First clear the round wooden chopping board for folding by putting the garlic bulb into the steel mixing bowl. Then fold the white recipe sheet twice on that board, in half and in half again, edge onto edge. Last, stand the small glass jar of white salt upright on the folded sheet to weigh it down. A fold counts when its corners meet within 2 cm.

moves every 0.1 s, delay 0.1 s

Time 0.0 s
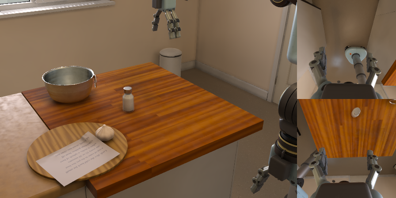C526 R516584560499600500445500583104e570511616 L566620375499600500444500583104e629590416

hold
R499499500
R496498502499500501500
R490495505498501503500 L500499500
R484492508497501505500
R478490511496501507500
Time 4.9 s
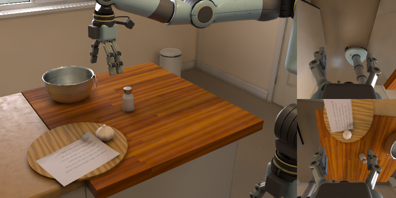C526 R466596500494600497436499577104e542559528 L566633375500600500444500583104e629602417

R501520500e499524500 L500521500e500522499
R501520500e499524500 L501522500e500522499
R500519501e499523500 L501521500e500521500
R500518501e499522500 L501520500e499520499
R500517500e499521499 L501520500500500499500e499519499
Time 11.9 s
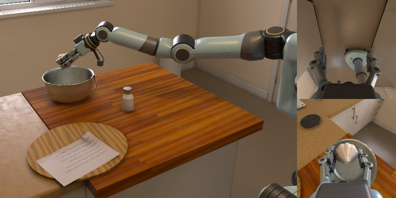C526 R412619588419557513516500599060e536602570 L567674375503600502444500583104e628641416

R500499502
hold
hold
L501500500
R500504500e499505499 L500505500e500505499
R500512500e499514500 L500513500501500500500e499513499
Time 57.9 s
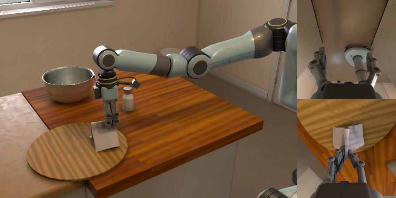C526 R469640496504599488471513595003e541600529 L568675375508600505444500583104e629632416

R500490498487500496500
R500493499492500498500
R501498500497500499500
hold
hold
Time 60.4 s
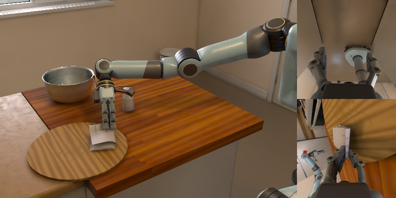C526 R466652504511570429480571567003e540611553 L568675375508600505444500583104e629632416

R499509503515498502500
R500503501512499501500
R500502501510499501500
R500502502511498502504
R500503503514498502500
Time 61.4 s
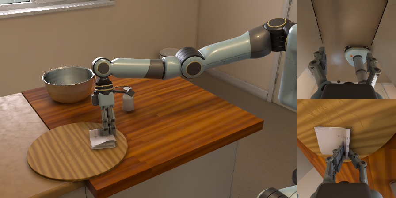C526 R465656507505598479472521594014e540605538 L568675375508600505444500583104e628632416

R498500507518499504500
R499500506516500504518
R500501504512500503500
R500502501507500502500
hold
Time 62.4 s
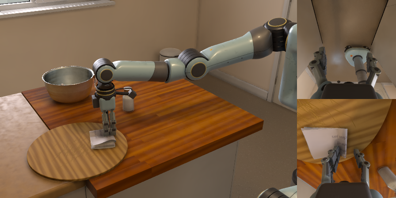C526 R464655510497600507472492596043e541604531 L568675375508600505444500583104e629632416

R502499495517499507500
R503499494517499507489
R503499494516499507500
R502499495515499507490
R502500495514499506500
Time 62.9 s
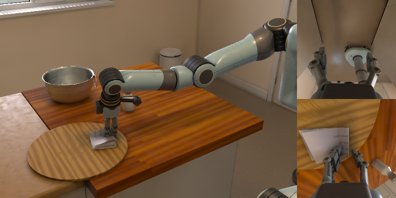C526 R465653507484592536474461588026e546607521 L568675375508600505444500583104e628632416

R502500496511499505493
R501502498500500501500
R500503501490501496500
R500504503485501492500
R500504502484501491500
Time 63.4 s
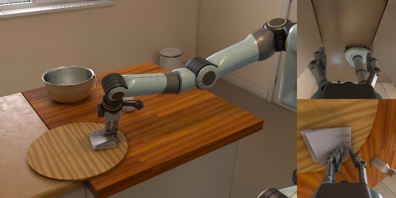C526 R465654506486593533473465590018e546606521 L568675375508600505444500583104e629632416

R500505502483501492500
R500505502482501493500
R501506501481501493500
R501507501483500493500
R500505501489500495500
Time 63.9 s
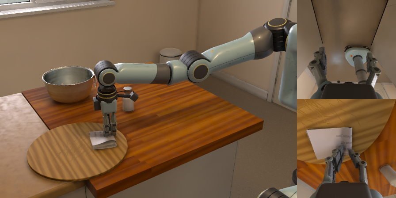C526 R465655507499600502471498596017e541604531 L568675375508600505444500583104e629632416

hold
hold
R501500501501500500500
R500495502503500501504
R499490505
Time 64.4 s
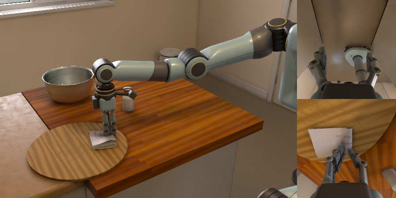C526 R465655507500600499472501596017e541603532 L568675375508600505444500583104e629632416

R498485507501500500507
R497482512
R496483516500500500506
R494484520
R494485522500500500506
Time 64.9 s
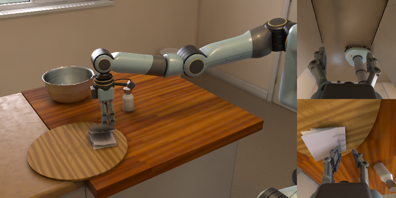C526 R463647514500600501472499596034e539601535 L568675375508600505444500583104e629632416

R494486521
R496490517
R498494509
R500497503
hold
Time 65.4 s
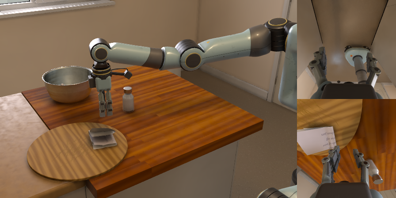C526 R461642521500600501472499596039e538597538 L568675375508600505444500583104e629632416

hold
R500500500
hold
R501497501499501502500
R502494503499501504505
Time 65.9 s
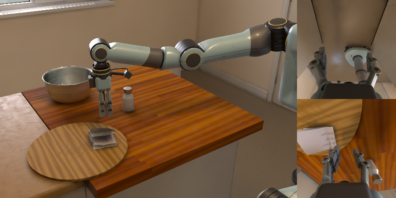C526 R461642521499600501472499596039e538599539 L568675375508600505444500583104e628632416

R504490506498502508500
R506486508497504512508
R508483511496505514500
R510481512496505515508
R513482516496505516500
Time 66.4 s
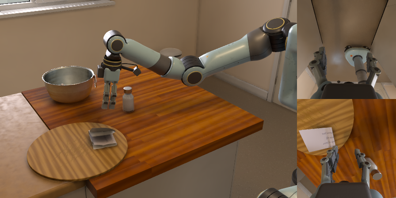C526 R464634526476597496479499598055e543620550 L568675375508600506444500583104e628632416

R518484520496505516515
R525487526497505515500
R530490532498506514518
R533494536498506511500
R534499538499507506514
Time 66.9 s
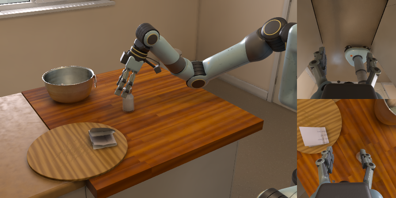C526 R478628540450587496489499599081e554631581 L568675375508600506444500583104e628632416

R531503537499507501500
R527505533499506498505
R520504524500505498500
R513502515500503498500
R506501507
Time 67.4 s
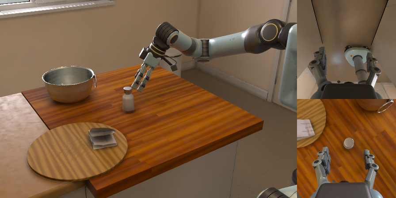C526 R491630554449586501499499600091e564613612 L568675375508600505444500583104e629632416

hold
hold
R495510502500500500495
R490522503500501500487
R485532503
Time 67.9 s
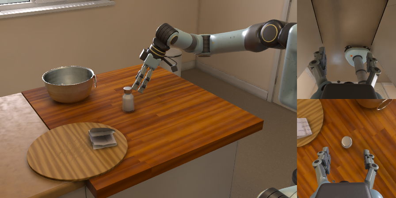C526 R489635556450587501500499600082e565615613 L568675375508600505444500583104e629632416

R483535502500500500490
R484532502
R486527501
R490519500
R494512500
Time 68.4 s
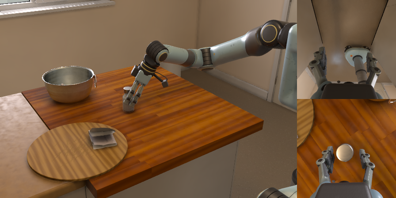C526 R481651556451587500500499600072e566627606 L568675375508600505444500583104e629632416

R497505500
R499501500500500500497
R500499500
R500499500500500500460
R501499500500500501462
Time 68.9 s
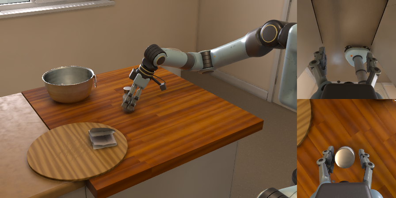C526 R480652556450587501500499600063e566628605 L568675375508600505444500583104e629632416

hold
hold
hold
hold
hold
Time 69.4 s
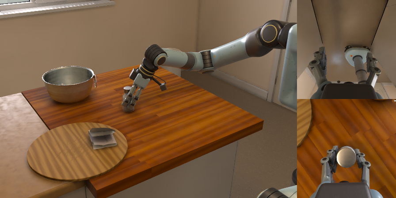C526 R480652556450586500500499600046e566628605 L568675375508600505444500583104e629632416

hold
R500494500
R499487498
R496477491500498500500
R493469483500497500500
R488468473500495500500
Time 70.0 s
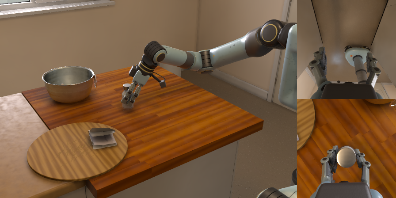C526 R479645554450587499498499600046e562629599 L568675375508600505444500583104e629632416

R483471464500493500500
R481477458500492500500
R481481454500491501500
R480486453500490501500
R479490452500490501500
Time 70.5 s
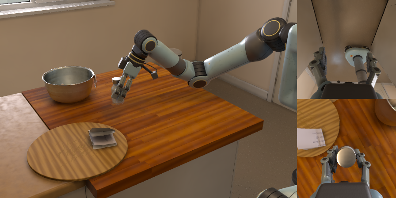C526 R469633533451587492484500599046e551632567 L567675375508600505444500583104e629632416

R479494451500491501500
R479497452500491501500
R481500455500491501500
R483502461500492501500
R488502472499494501500
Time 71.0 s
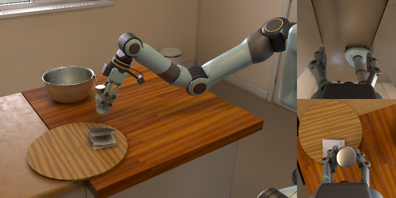C526 R458631508454587485467499595046e546624542 L568675375508600505444500583104e629632416

R494500483499496501500
R498500493
hold
hold
hold
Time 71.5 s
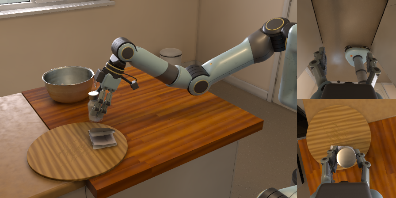C526 R455632502454587482463499593046e546622539 L568675375508600505444500583104e629632416

R503504492
R506511483
R507519479
R507524481
R506525486
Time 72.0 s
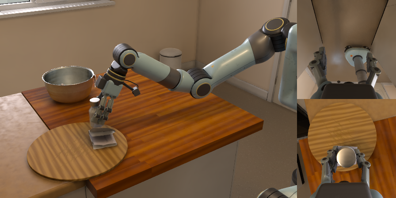C526 R457638495454587482463499593046e549626535 L568675375508600505444500583104e629632416

R504523491
R503517495
R502512498
R501505499
R501501500
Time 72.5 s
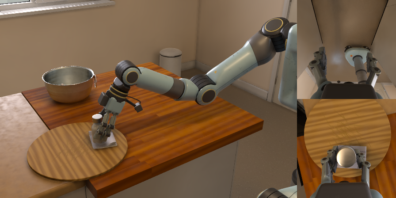C526 R458648491454587482463500593046e552630534 L568675375508600505444500583104e628632416

hold
hold
hold
R501501500
R501503500
R501505501
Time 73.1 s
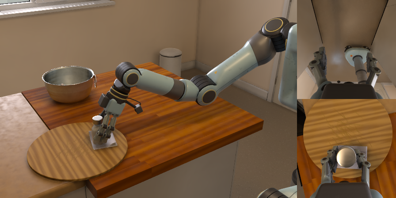C526 R459649491454587482463499593046e552630534 L568675375508600505444500583104e629632416

R501499500
hold
R500499500
hold
hold
hold
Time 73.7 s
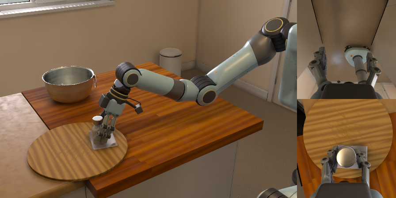C526 R459649491454587482463500593046e552630534 L568675375508600505444500583104e629632416

R500499501500500500516
hold
hold
hold
hold
hold
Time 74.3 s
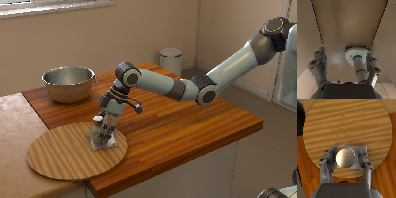C526 R458649491454587482463500593063e552630534 L568675375508600505444500583104e629632416

R501500500500500500512
R501498500
R503494501500500500508
R507487503
R511480504
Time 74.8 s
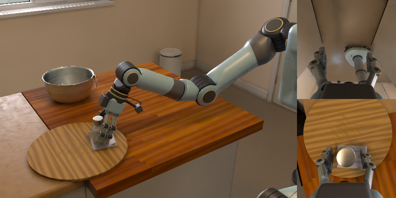C526 R459647491454587482463499593076e552630534 L568675375508600505444500583104e629632416

R515471506
R518464507
R522458509
R523455509500500500503
R520461508
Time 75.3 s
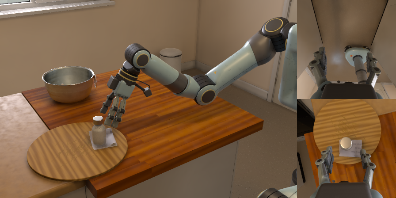C526 R469630495453587482463499593076e551629536 L568675375508600505444500583104e628632416

R515472506
R508485503
hold
hold
hold
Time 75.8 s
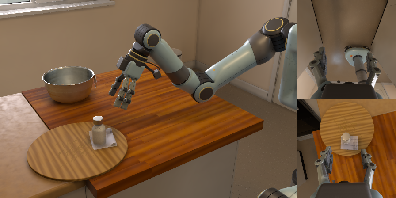C526 R474620497453587482463499593079e550628536 L568675375508600505444500583104e629632416

hold
hold
hold
hold
hold
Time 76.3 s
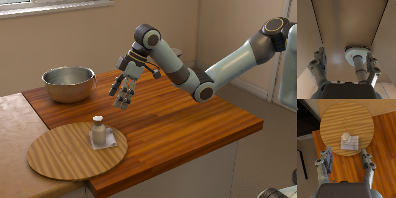C526 R474620497454587482463499593079e550627536 L568675375508600505444500583104e629632416

hold
hold
hold
hold
hold
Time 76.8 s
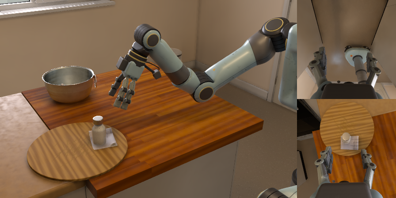C526 R474620497454587482463499593079e550627536 L568675375508600505444500583104e629632416

done
